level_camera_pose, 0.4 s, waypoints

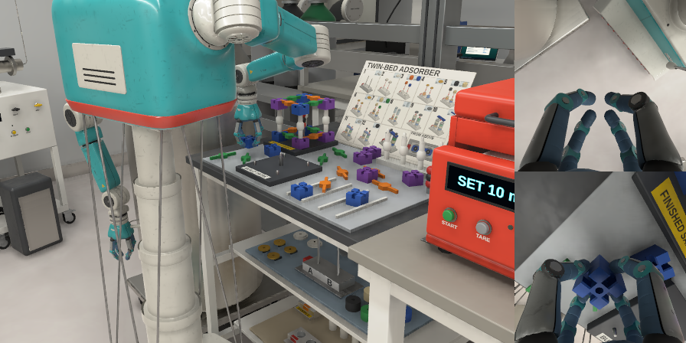R -42 445 1525, 1 100 1, 65 0 -76, 35, tips 0 -25 123, 24 0 122, 0 23 122, -24 0 123. L -489 829 1508, 0 100 0, 76 0 -64, 20, tips 0 17 123, 17 0 123, 0 -17 123, -17 0 123. Base. Camera 1361, -1 34 94, 100 4 0
R490611631501600501565500424035t500500500i500500500m500500500r500500500 L378707627500600500576500436020t500500500i500500500m500500500r500500500 B500500500

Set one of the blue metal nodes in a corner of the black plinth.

R492608608500600501559500419020t500512495i483500492m500483493r518500492
